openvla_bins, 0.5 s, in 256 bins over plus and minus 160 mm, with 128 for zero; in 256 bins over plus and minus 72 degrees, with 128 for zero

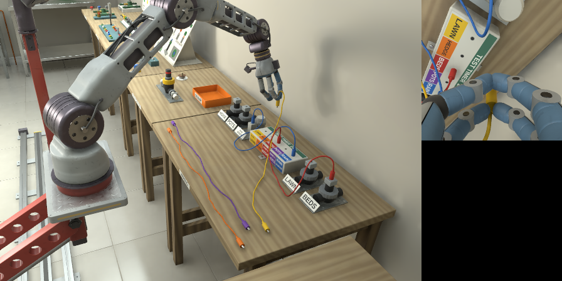R 241 -167 1398, 31 90 31, 53 -43 73, 0, tips 18 -3 145, 18 5 146, -18 8 147, -18 -9 146. Base. Camera 1602, 2 -86 -51

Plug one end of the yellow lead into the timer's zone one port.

104 175 136 127 108 114 0 128 128 128 128 128 128 128 128 128 128 128 128 128 128 128
